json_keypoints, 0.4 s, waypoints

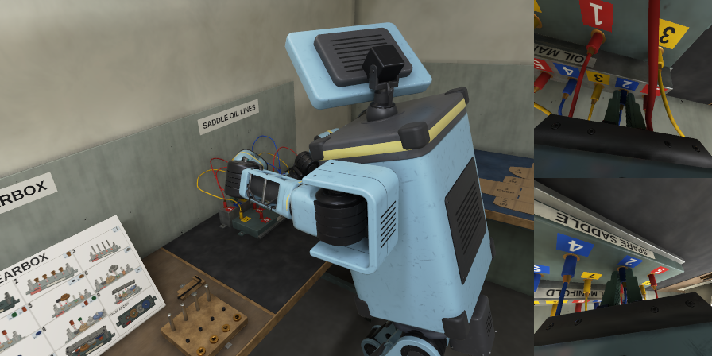R 530 -147 58, 44 42 -79, -70 71 -2, 12. L 664 -50 91, 58 -1 -81, 1 100 -1, 11. Base. Camera -240 768 760, 59 -67 -44, -77 -63 -8
{"right": {"points": [476.4, -197.5, 153.0, 540.6, -158.7, 58.0, 518.4, -136.2, 57.4]}, "left": {"points": [593.8, -48.7, 188.2, 664.1, -34.6, 90.7, 663.9, -66.0, 91.0]}, "base": [0.0, 0.0, 0.000]}

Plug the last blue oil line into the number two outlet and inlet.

{"right": {"points": [476.4, -198.3, 140.4, 533.1, -158.1, 42.1, 519.2, -143.7, 41.9]}, "left": {"points": [592.6, -48.6, 169.6, 658.4, -39.1, 69.1, 658.3, -59.2, 69.2]}, "base": [-0.2, -0.1, 0.000]}
